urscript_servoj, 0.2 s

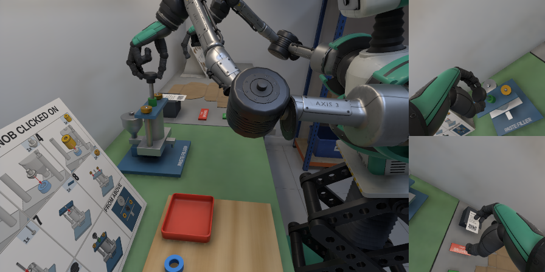R joints 105 50 -62 97 -112 95 -137, 586 -227 273, 0 -1 -100, 100 -6 0, 60, tips 15 9 124, 24 84 126, 6 84 125, -10 40 67, -21 39 60. L joints 100 15 -53 75 44 -103 48, 642 65 266, 0 0 -100, -99 -12 0, 33, tips 15 -24 124, 23 -71 125, 5 -71 125, -10 -41 58, -21 -40 52. Torso joints 180. Base. Camera 358 685 422, 19 -87 -46, -98 -22 2
servoj([1.8410, 0.8744, -1.0772, 1.6922, -1.9566, 1.6656, -2.3837]) # right
rq_move(96) # right
set_thumb([0.015, 0.009, 0.124]) # right
set_index([0.024, 0.084, 0.126]) # right
set_middle([0.006, 0.084, 0.125]) # right
set_ring([-0.010, 0.040, 0.067]) # right
set_little([-0.021, 0.039, 0.060]) # right
servoj([1.7466, 0.2664, -0.9227, 1.3087, 0.7728, -1.7972, 0.8418]) # left
rq_move(168) # left
set_thumb([0.015, -0.024, 0.124]) # left
set_index([0.023, -0.071, 0.125]) # left
set_middle([0.005, -0.071, 0.125]) # left
set_ring([-0.010, -0.041, 0.058]) # left
set_little([-0.021, -0.040, 0.052]) # left
set_torso([0.180])
set_base([0.000, 0.000, 0.0000])

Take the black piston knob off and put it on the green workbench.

rq_move(94) # right
servoj([1.7952, 0.2405, -0.9091, 1.2544, 0.7788, -1.8151, 0.8159]) # left
rq_move(207) # left
set_thumb([0.017, -0.050, 0.116]) # left
set_index([0.023, -0.058, 0.122]) # left
set_middle([0.005, -0.058, 0.121]) # left
set_ring([-0.010, -0.041, 0.057]) # left
set_little([-0.021, -0.041, 0.051]) # left
set_base([0.000, 0.000, -0.0002])
